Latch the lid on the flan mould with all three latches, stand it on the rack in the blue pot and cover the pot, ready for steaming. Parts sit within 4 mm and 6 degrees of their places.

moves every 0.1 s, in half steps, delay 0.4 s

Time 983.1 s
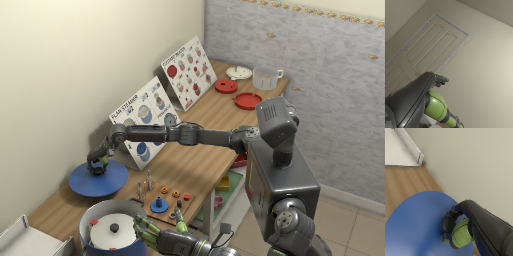C535 R402827624499600497400500504021t515525624i523564625m506559625r490542556l478541551e501789638 L481727462452500588585525546096t515512623i521394624m504394625r487393622l472396602e547807432

R530406442
R541416435500498500500
R551430431500494500500
R565446427500492500500
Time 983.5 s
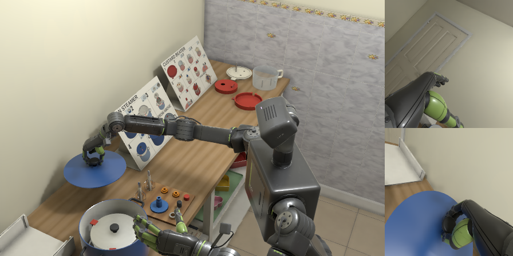C535 R403803612499600497400499505021t515526624i524564625m506559625r490543556l478542551e497780635 L481727461452500588585524546096t515512623i521394624m504394625r487393622l472396602e547807432

R574468426498492499500
R579488425498490499500
R579506425498486499500
R576520425498484499500e503520500
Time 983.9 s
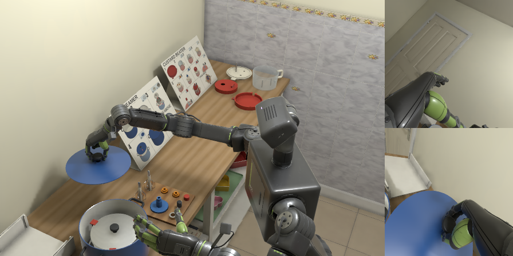C535 R412788598499600497400499502021t515526624i524564625m506559625r490543556l478542551e496774633 L481727461452500588585525546096t515512623i521394624m504394625r487393622l472396602e547807432

R569528425498482499500
R558532426500482497500
R542528434500482497500
R525518449500486500500
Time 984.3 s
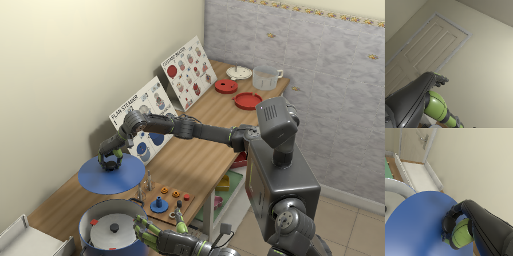C535 R428787582499600497400499494021t515526624i524564625m506559625r490543556l478542551e496777634 L481727461452500588585525546096t515512623i521394624m504394625r487393622l472396602e547807432

R513510470500490500500
R507502488
hold
hold
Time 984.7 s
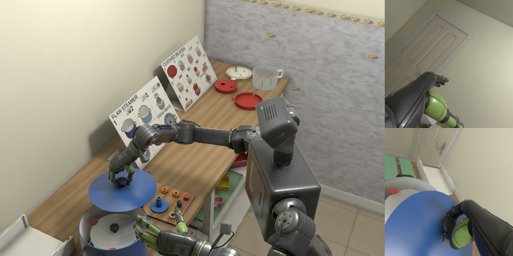C535 R438793567500600497402499481021t515526624i524564625m506559625r490543556l478542551e496782632 L481727461452500588585524546096t515512623i521394624m504394625r487393622l472396602e547807432

hold
hold
hold
hold
